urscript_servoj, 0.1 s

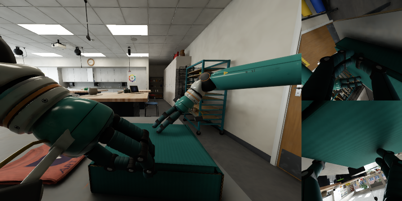R joints 84 56 -67 82 -69 51 68, 587 -79 80, 12 64 -75, -83 48 28, 108, tips 0 -62 146, 12 63 147, -12 63 147. L joints 48 46 -36 141 -123 70 157, 348 -2 113, 22 -71 -67, 34 70 -63, 0, tips 0 6 145, 12 -3 146, -12 -3 146. Torso joints 441. Base. Head -3 8. Camera 197 -5 240, 99 -5 -14, -5 -100 0
servoj([1.4609, 0.9748, -1.1747, 1.4375, -1.1966, 0.8969, 1.1911]) # right
rq_move(36) # right
set_thumb([0.000, -0.062, 0.146]) # right
set_index([0.012, 0.063, 0.147]) # right
set_middle([-0.012, 0.063, 0.147]) # right
servoj([0.8322, 0.8076, -0.6243, 2.4598, -2.1436, 1.2162, 2.7344]) # left
rq_move(255) # left
set_thumb([0.000, 0.006, 0.145]) # left
set_index([0.012, -0.003, 0.146]) # left
set_middle([-0.012, -0.003, 0.146]) # left
set_torso([0.441])
set_base([0.000, 0.000, 0.0000])
set_head([-0.0515, 0.1402])

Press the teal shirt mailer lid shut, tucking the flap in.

servoj([1.4598, 0.9816, -1.1841, 1.4594, -1.2255, 0.8707, 1.2015]) # right
rq_move(40) # right
set_thumb([0.000, -0.063, 0.146]) # right
set_index([0.012, 0.057, 0.148]) # right
servoj([0.8341, 0.8285, -0.5997, 2.4707, -2.1127, 1.2180, 2.7330]) # left
rq_move(254) # left
set_thumb([0.000, 0.004, 0.144]) # left
set_index([0.012, -0.001, 0.145]) # left
set_middle([-0.012, -0.001, 0.145]) # left
